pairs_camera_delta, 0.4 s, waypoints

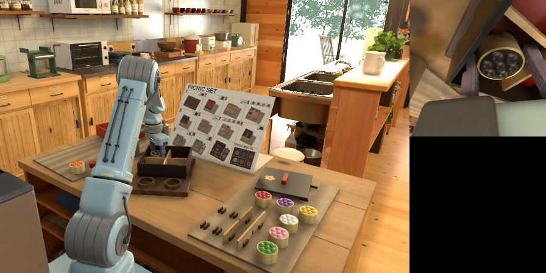R -195 62 1259, -2 93 36, 66 28 -70, 53. Base. Camera 563, 2 -93 -36

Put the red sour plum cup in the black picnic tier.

position x=+0 y=-23 z=-8 rotation rx=+0.0 ry=+0.3 rz=+0.1
